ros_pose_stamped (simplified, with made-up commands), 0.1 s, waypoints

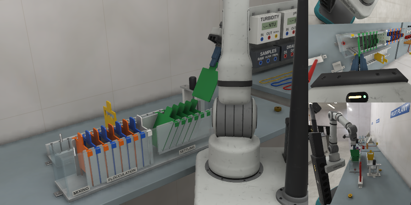R 104 -362 1085, 38 33 -86, 66 56 50, 3. Base. Camera 138 931 1422, 14 -93 -35, -99 -13 -7
pose: {position: {x: 0.1036, y: -0.3616, z: 1.0855}, orientation: {x: 0.405, y: 0.877, z: 0.236, w: 0.109}}
gripper: {position: 0.0031}
base: {forward: 0.0000, left: 0.0000, turn_left: 0.000}

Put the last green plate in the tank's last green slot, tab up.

pose: {position: {x: 0.1177, y: -0.3495, z: 1.0551}, orientation: {x: 0.405, y: 0.877, z: 0.236, w: 0.109}}
gripper: {position: 0.0001}
base: {forward: 0.0007, left: 0.0000, turn_left: -0.001}
